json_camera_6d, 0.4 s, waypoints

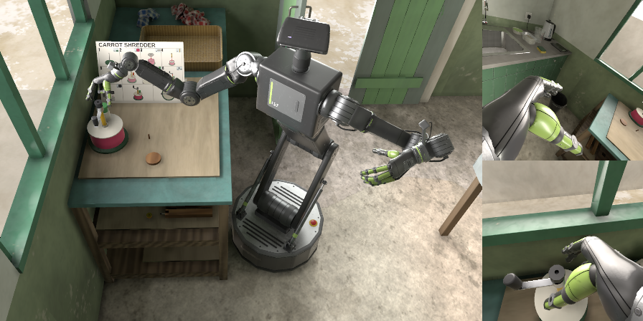R -612 -258 1922, -23 94 23, -93 -29 24, 83, tips 15 -5 125, 21 99 126, 5 87 126, -10 41 60, -21 40 55. L 426 7 1472, -77 -2 64, 49 -66 57, 96, tips 15 12 123, 21 -106 124, 4 -106 125, -13 -107 122, -28 -104 102. Base. Camera 1575, 3 -64 -77
{"right": {"position": [-0.612, -0.258, 1.922], "rotation": [-0.292, 0.159, -0.943, -0.928, -0.287, 0.238], "gripper": 0.083, "thumb": [0.015, -0.005, 0.125], "index": [0.021, 0.099, 0.126], "middle": [0.005, 0.087, 0.126], "ring": [-0.010, 0.041, 0.060], "little": [-0.021, 0.040, 0.055]}, "left": {"position": [0.426, 0.007, 1.472], "rotation": [-0.414, -0.747, -0.520, 0.487, -0.665, 0.566], "gripper": 0.096, "thumb": [0.015, 0.012, 0.123], "index": [0.021, -0.106, 0.124], "middle": [0.004, -0.106, 0.125], "ring": [-0.013, -0.107, 0.122], "little": [-0.028, -0.104, 0.102]}, "base": [0.000, 0.000, 0.000]}

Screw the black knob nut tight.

{"right": {"position": [-0.613, -0.257, 1.922], "rotation": [-0.292, 0.159, -0.943, -0.928, -0.287, 0.238], "gripper": 0.095, "thumb": [0.015, -0.012, 0.123], "index": [0.023, 0.105, 0.125], "middle": [0.007, 0.107, 0.125], "ring": [-0.010, 0.040, 0.065], "little": [-0.021, 0.039, 0.060]}, "left": {"position": [0.426, 0.008, 1.472], "rotation": [-0.415, -0.747, -0.520, 0.487, -0.665, 0.566], "gripper": 0.096, "thumb": [0.015, 0.012, 0.123], "index": [0.021, -0.106, 0.124], "middle": [0.004, -0.106, 0.125], "ring": [-0.013, -0.107, 0.122], "little": [-0.028, -0.104, 0.102]}, "base": [0.000, 0.000, 0.001]}
